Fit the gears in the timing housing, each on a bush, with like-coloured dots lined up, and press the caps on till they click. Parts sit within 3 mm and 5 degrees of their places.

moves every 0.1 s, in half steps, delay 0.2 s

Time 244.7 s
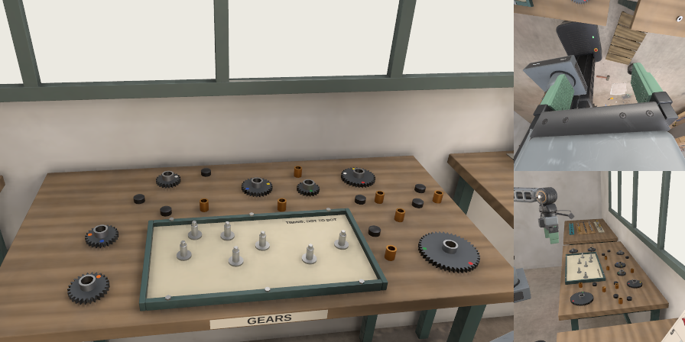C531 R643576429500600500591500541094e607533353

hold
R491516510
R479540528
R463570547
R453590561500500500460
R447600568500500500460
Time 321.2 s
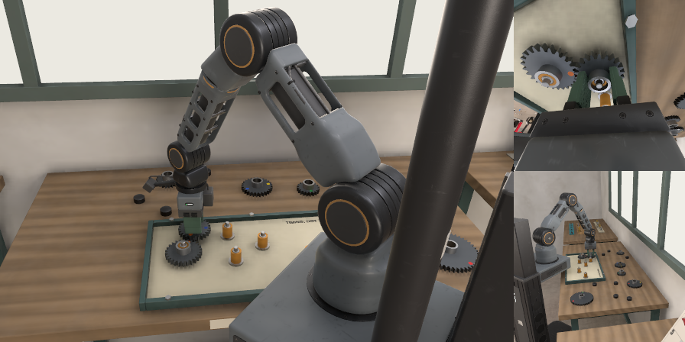C531 R466667468501600500501500600032e500547434

R500506500
R500512500
R500512500
R500508500500500500513
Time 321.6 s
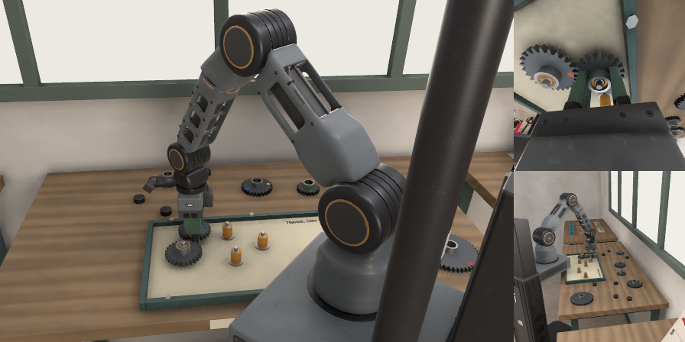C531 R466667468501600500501500600032e500548434

R500506500
hold
hold
hold
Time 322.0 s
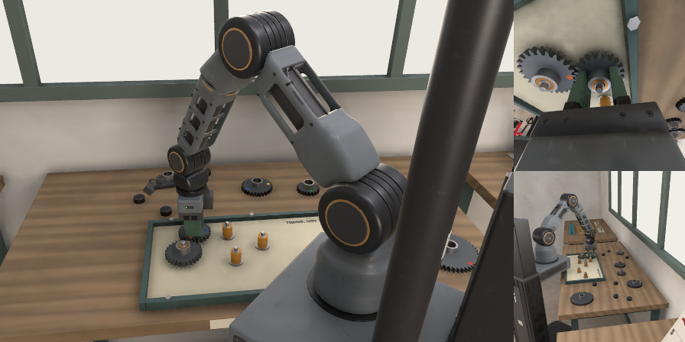C531 R466669468501600500501500600037e499549435

hold
R502470500
R505440505500502500500
R521428532500510500500
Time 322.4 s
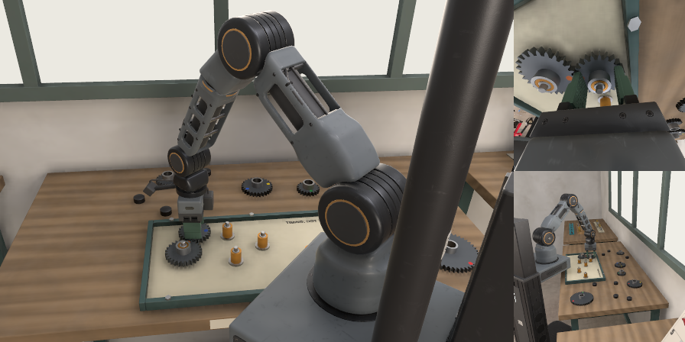C531 R466669468501600500501500600045e499549435

R543438563500518500504
R559466592500522500500
R567492602500522500500
R570512606500522500500
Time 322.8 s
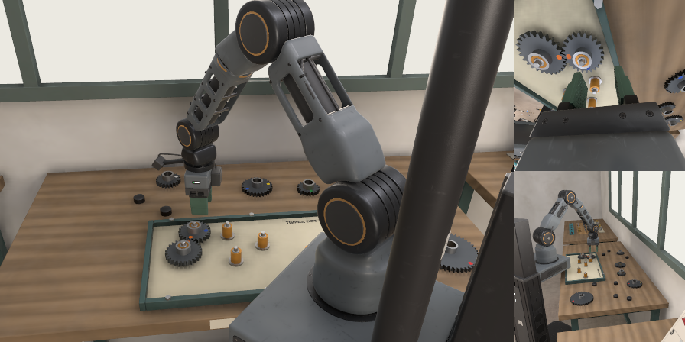C531 R472655476500600500510500600045e507542433

R570520606500522500500
R570522604500522500500
R570524604500522500500
R568526604502522500500
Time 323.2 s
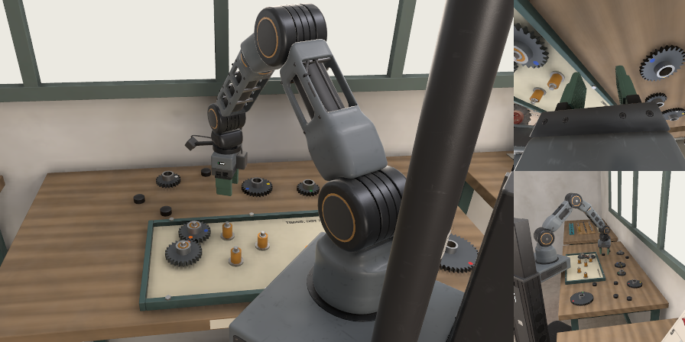C531 R487658499500600500526500597049e514547444

R567526602502520500500
R555520582502516499500
R538514558500512498500
R518508529
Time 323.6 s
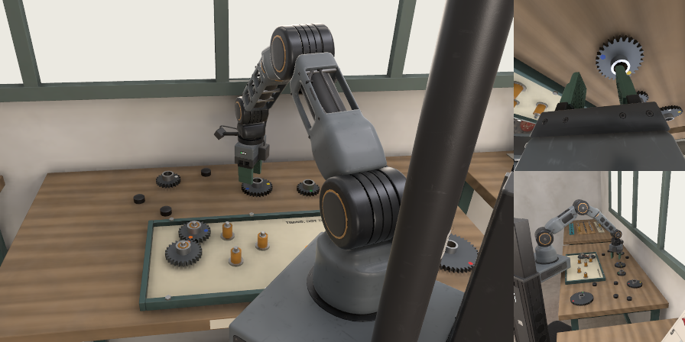C531 R501663520500600500540500592049e520557456

hold
R500500502502500500500
hold
R498502500
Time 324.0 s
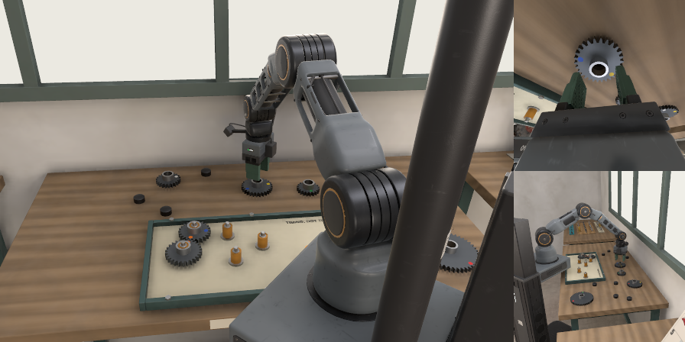C531 R505664525500600500543500590049e523563460

R498516500
R498532500
R500538500
R500536500502500500460
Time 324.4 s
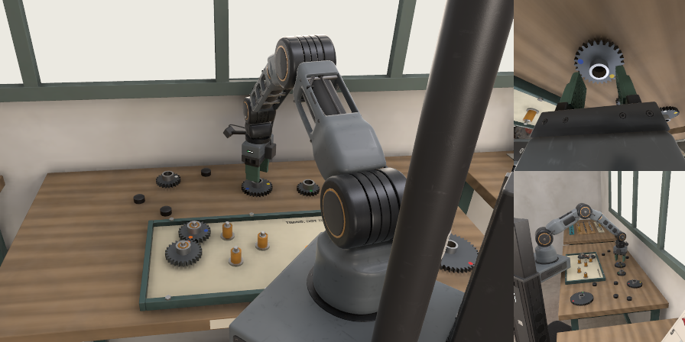C531 R504666525500600500543500590049e523563460

R500524500502500500460
R500512498500500500460
R500504500500500500460
R500500500500500500462
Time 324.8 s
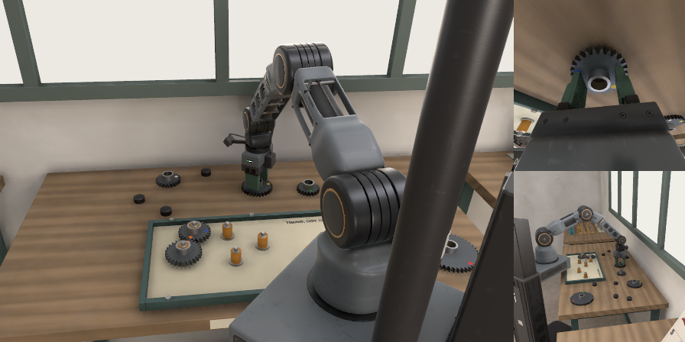C531 R504672525500600501543499590043e522568462

hold
hold
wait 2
R499474498500504500500
R495448487500510500500
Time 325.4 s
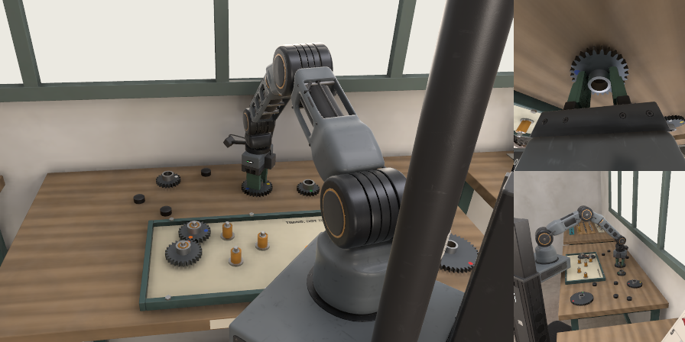C531 R504673525500600501543499590032e522568463

R485434458500518500500
R476438427500524500500
R470452407500528500500
R470464401500530500500
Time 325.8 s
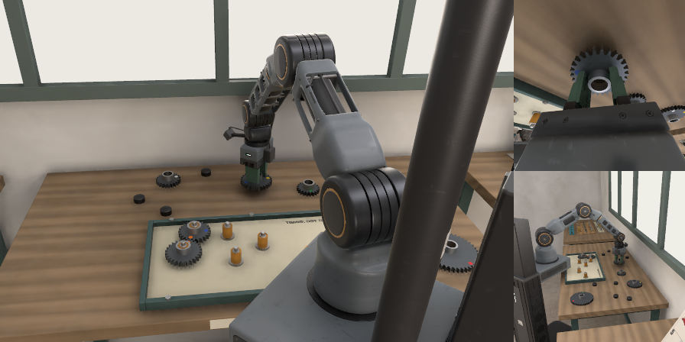C531 R503665521500600501550499587032e522561459

R469472396498532500500
R466476398498530500500
R466480398500530500500
R467482396500530500500
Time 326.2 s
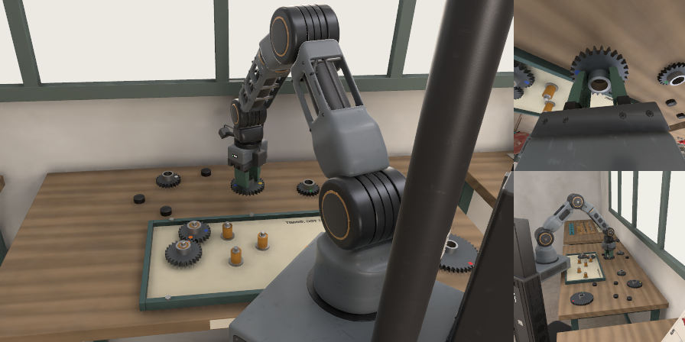C531 R497657501500600501567499574032e520546446

R467490394500530500500
R470500401498528500500
R477508423498522500500
R484512447500516502500
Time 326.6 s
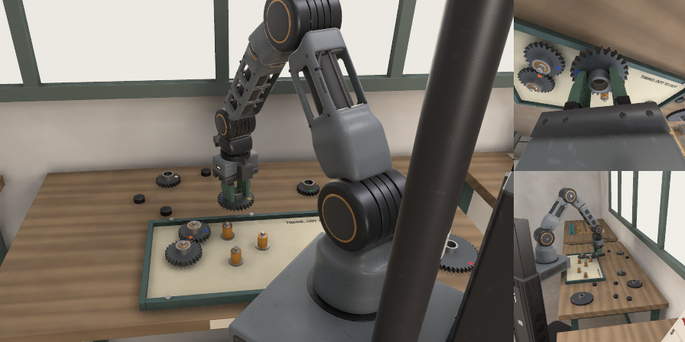C531 R489654479500600501582499558032e517538434

R492508473500510502500
hold
hold
hold
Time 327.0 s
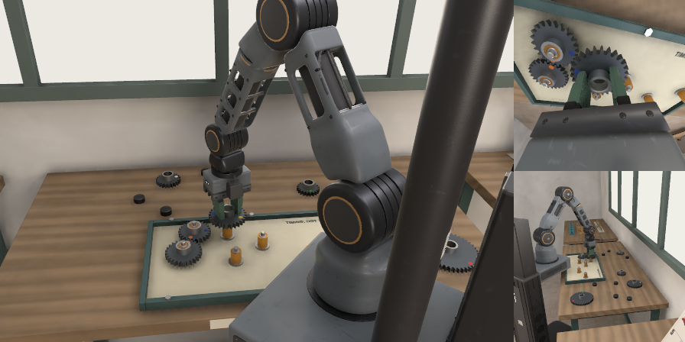C531 R486656467500600501588500547032e515536429

R494512499504498491500
R493524496508498483500
R493524496507498485500
R499514498504498493500
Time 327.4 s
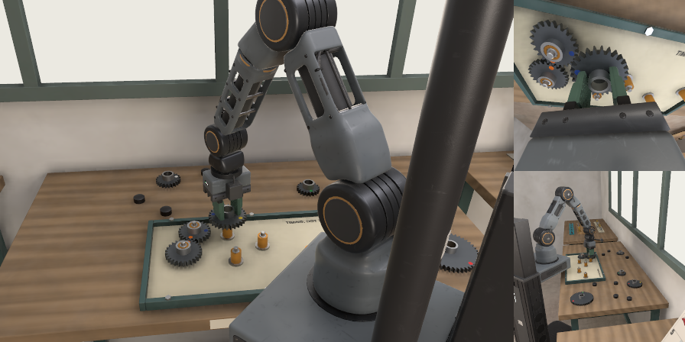C531 R486657467502600501588497547032e513537430

R502506500503500497500
hold
R503498503500500500500
R507498504
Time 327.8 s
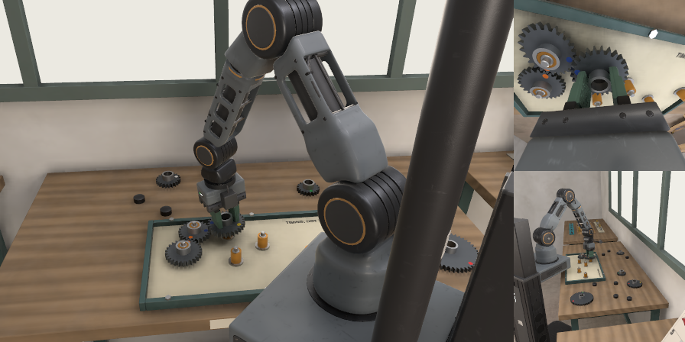C531 R485662467509599505587489548032e509540431

R508500502497500505500
R504502501496500509500
R502502500493500511500
R500504500493500511500
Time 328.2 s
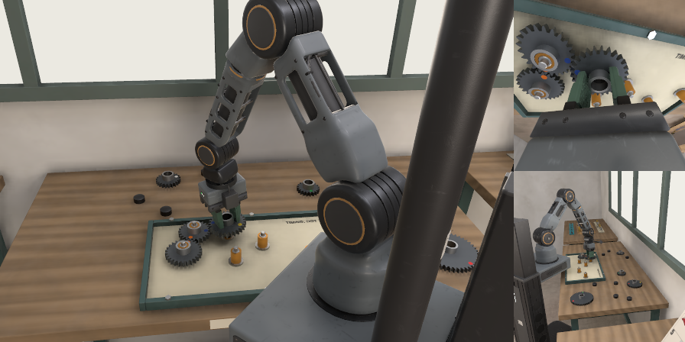C531 R485662467508600504587491548032e510540432

R500502500496500507500
R500500500
hold
hold
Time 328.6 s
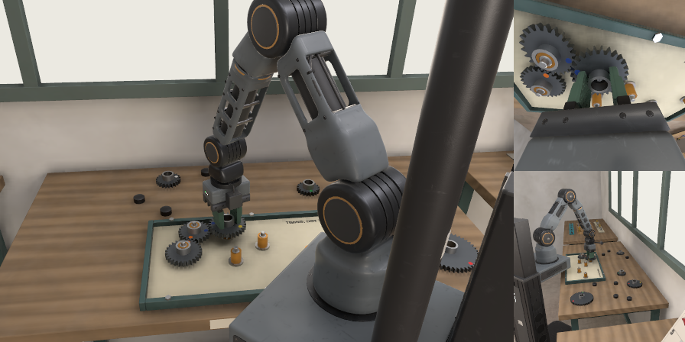C531 R486663467500600500588499548032e511540433

R500504500
R500512500
R500516500502502500500
R500516500
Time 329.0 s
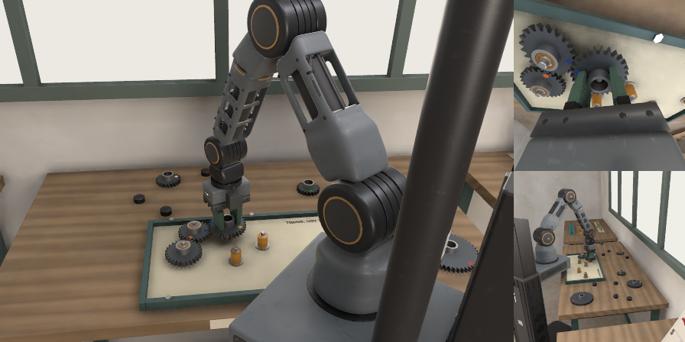C531 R486664467500600500588500548032e511540433

R500512498500500500500
R500508500
R500502500
hold
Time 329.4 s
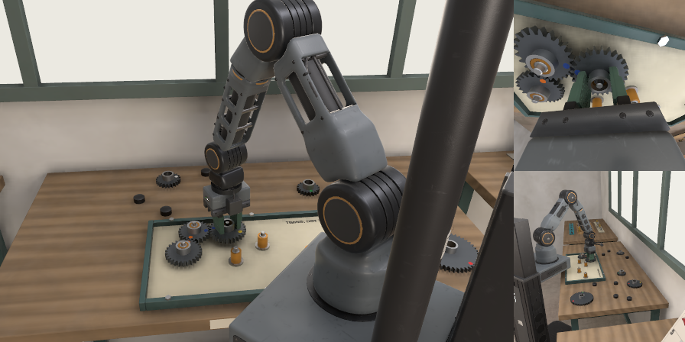C531 R486667467500600501588499547032e510542435

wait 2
R500504500
R500510500
R500512500
R500508500500500500513
